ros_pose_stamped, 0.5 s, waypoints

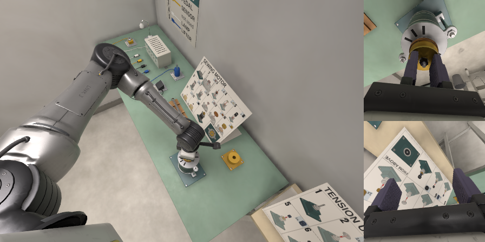R 326 -512 1108, 18 1 -98, -71 69 -13, 94. L 387 186 1043, 0 0 -100, -84 -54 0, 24. Base. Head 45 61. Camera 206 46 1732, 34 34 -88, 71 -71 0
right_pose: {position: {x: 0.3259, y: -0.5118, z: 1.1084}, orientation: {x: -0.394, y: 0.915, z: -0.033, w: 0.085}}
right_gripper: {position: 0.0940}
left_pose: {position: {x: 0.3874, y: 0.1859, z: 1.0429}, orientation: {x: 0.877, y: -0.480, z: 0.000, w: 0.002}}
left_gripper: {position: 0.0240}
base: {forward: 0.0000, left: 0.0000, turn_left: 0.000}
head: {pan: 0.787, tilt: 1.066}

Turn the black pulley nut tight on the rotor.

left_pose: {position: {x: 0.3872, y: 0.1857, z: 1.0722}, orientation: {x: 0.877, y: -0.480, z: 0.000, w: 0.002}}
left_gripper: {position: 0.0600}
